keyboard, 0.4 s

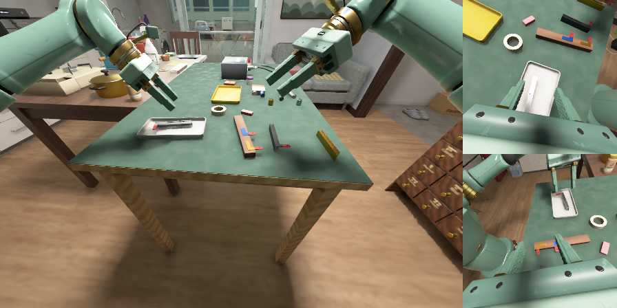R 101 105 354, -77 63 -12, -17 -1 99, 60. L -174 178 439, 55 83 10, 16 1 -99, 60. Camera 278, 0 66 75, 100 0 0

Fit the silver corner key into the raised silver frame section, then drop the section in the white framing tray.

L> a20 r41 s21 i2 q2 l12
